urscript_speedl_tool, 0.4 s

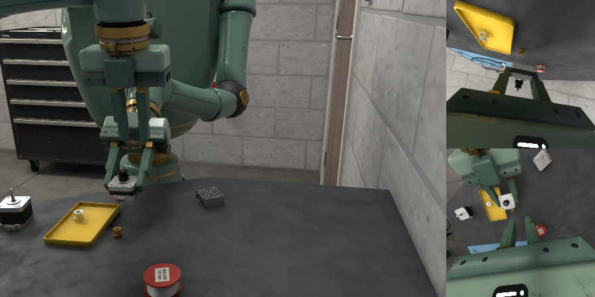R -129 181 571, 1 100 8, 100 -1 -8, 20. L -159 282 613, -7 58 -81, 100 1 -8, 42. Camera 358, 0 34 94, 100 0 0

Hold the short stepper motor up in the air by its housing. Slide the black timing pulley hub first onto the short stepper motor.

speedl(in_tool([-0.024, 0.000, -0.024, 0.00, 0.00, 0.00]), a=5) # right
rq_move(210) # right
speedl(in_tool([-0.022, -0.139, 0.064, 0.07, 0.00, 0.05]), a=5) # left
rq_move(182) # left
